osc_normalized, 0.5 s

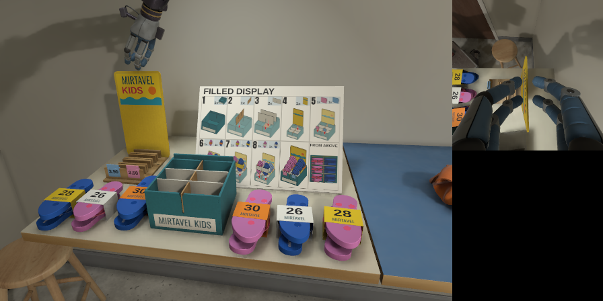R 816 369 340, -29 42 -86, 70 71 11, 16, tips 18 -16 147, 18 16 146, -18 16 147, -18 -16 147. Base. Camera 514 -662 475, 47 78 -41, 85 -53 -4

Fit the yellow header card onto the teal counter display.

[-0.004, 0.023, -0.159, 0.000, 0.000, 0.000, 0.75, 0.000, 0.000, 0.000, 0.000, 0.000, 0.000, 0.000, 0.000, 0.000, 0.000, 0.000, 0.000, 0.000, 0.000, 0.000]
